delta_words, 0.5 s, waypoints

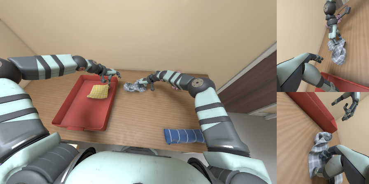R 31 621 474, -5 100 2, -92 -5 39, 29, tips 12 19 104, 20 60 105, 5 60 106, -8 34 55. L -174 501 450, 0 100 -1, -68 0 -73, 81, tips 12 10 103, 20 -89 104, 6 -88 105, -9 -33 56. Base. Head 5 55. Camera 638, 0 82 57, 100 0 0

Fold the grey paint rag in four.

R down 4 near 1 tipaway 0t500500500i500500500m500500500r500500500 L right 0 close 1t500500500i500501500m500500500r500500499 B500500500
